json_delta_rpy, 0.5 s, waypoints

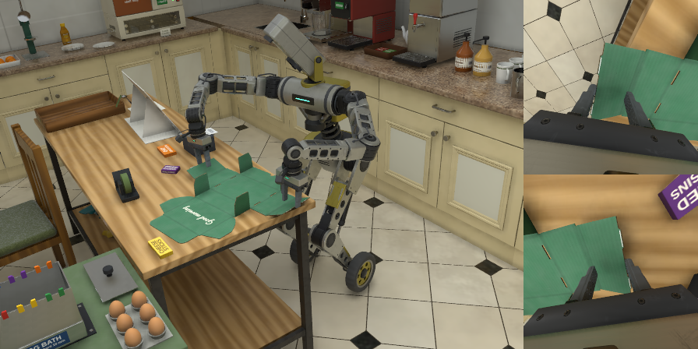R 501 -230 846, 1 10 -99, -5 -99 -10, 51. L 524 272 845, -1 -10 -100, -4 -99 10, 51. Base. Camera 1684 1322 1781, -62 -63 -46, -68 73 -8

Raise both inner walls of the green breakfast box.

{"right": {"position": {"x": 1.0, "y": 14.7, "z": 23.9}, "rotation": {"roll": 4.8, "pitch": 0.1, "yaw": 0.3}, "grip": 0.45}, "left": {"position": {"x": -0.5, "y": -15.1, "z": 23.9}, "rotation": {"roll": -4.8, "pitch": -0.1, "yaw": -0.3}, "grip": 0.45}, "base": {"forward": -0.2, "left": 0.0, "turn_left": 0.0}}
